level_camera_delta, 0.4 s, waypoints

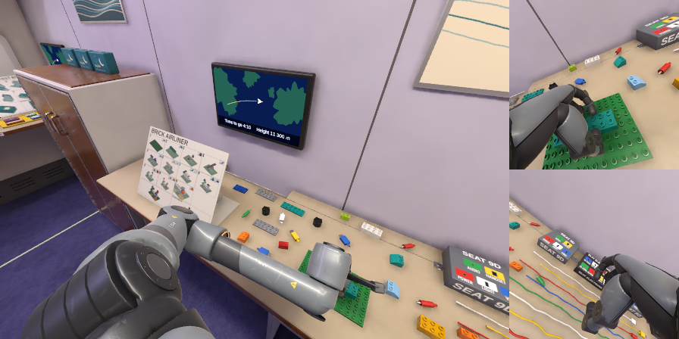R 650 411 30, 0 100 0, 57 0 82, 26, tips 17 17 107, 27 75 108, 6 44 75, -13 41 67. L 242 588 289, 18 97 -17, -41 -9 -91, 15, tips 17 -24 109, 26 -65 110, 6 -46 63, -14 -43 57. Base. Head 45 35. Camera 1393, 0 57 82, 100 0 0

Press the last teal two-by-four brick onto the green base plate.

R500500500500500500499t499499500i500501500m500500499r500500500 L501506499500500500485t502481492i498519489m500500499r500500500 B500500500
